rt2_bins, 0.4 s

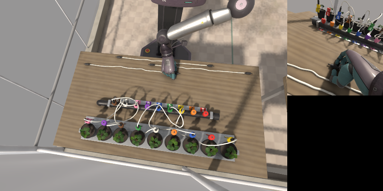R 415 79 -4, -1 37 -93, 100 0 -1, 9, tips 18 29 106, 18 64 107, 7 43 74, -10 40 66, -22 39 60. Base. Camera 865 16 909, -30 -11 -95, -15 99 -7

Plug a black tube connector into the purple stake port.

0 128 128 128 128 128 128 253 128 130 128 128 124 128 128 128 128 128 128 128 128 128 128 128 128 128
